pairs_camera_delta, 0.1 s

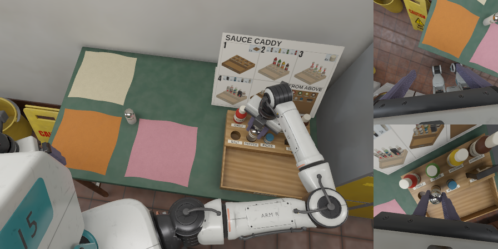R 245 25 983, -1 40 92, 74 62 -25, 35. L -438 132 815, -1 40 92, 93 -33 15, 128. Base. Camera 1838, 1 -40 -92

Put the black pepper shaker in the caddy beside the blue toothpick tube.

R: position x=+0 y=+2 z=+4 grip=-3 | L: position x=+0 y=+0 z=+0 | base forward=+0 left=+0 turn_left=+0.0
